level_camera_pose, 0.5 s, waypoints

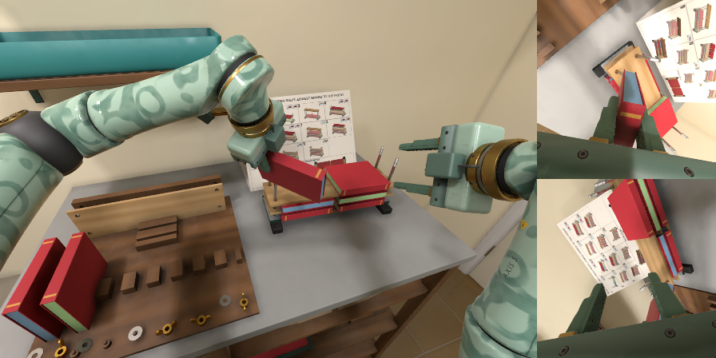R 239 223 331, -23 52 82, -12 82 -55, 56. L 0 256 401, 18 88 44, 49 -47 74, 22. Base. Head 18 37. Camera 511, 0 60 80, 100 0 0
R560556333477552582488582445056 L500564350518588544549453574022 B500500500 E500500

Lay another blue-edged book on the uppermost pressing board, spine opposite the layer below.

R552544322475569568485567427056 L527558340515576563518435574000 E501500
